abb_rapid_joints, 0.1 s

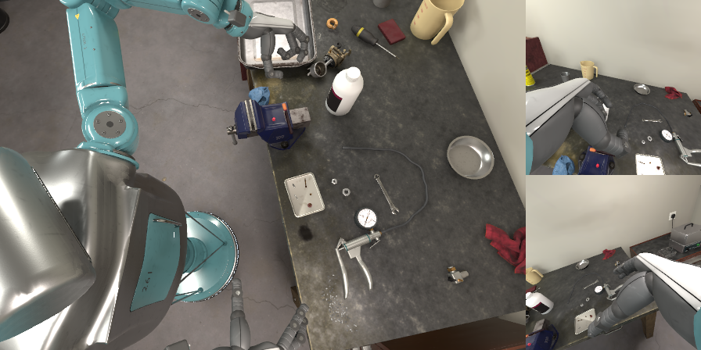R joints 94 38 -52 136 -111 90 -49, 387 -33 417, 14 78 -61, 95 -28 -13, 96, tips 15 -12 123, 21 106 124, 4 106 125. L joints 73 114 -48 126 94 -52 86, 394 429 378, 47 -55 -69, -69 -71 10, 31, tips 16 -13 112, 16 -74 108, 6 -44 74. Torso joints 387. Camera 372 35 939, -3 26 -97, 99 10 0
T_ROB_R: MoveAbsJ [94.5,38.0,-51.8,136.3,-111.4,90.3,-49.0], vmax, fine, tool0;
T_ROB_R: g_MoveTo 96.0;
T_ROB_R: Set_thumb [15.0,-12.0,123.1];
T_ROB_R: Set_index [21.2,105.6,124.3];
T_ROB_R: Set_middle [4.0,106.3,125.3];
T_ROB_L: MoveAbsJ [72.8,114.0,-48.2,126.3,93.6,-52.2,86.0], vmax, fine, tool0;
T_ROB_L: g_MoveTo 30.8;
T_ROB_L: Set_thumb [16.4,-13.2,112.0];
T_ROB_L: Set_index [16.5,-74.4,107.8];
T_ROB_L: Set_middle [6.0,-43.6,74.5];
Set_torso [387.2];

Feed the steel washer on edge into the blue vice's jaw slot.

T_ROB_R: MoveAbsJ [94.5,38.0,-51.7,136.4,-111.3,90.3,-49.0], vmax, fine, tool0;
T_ROB_L: MoveAbsJ [69.8,106.9,-52.3,123.0,91.1,-46.7,79.3], vmax, fine, tool0;
T_ROB_L: g_MoveTo 25.3;
T_ROB_L: Set_thumb [15.7,-17.9,109.8];
T_ROB_L: Set_index [16.9,-71.9,107.0];
T_ROB_L: Set_middle [6.0,-43.6,74.4];
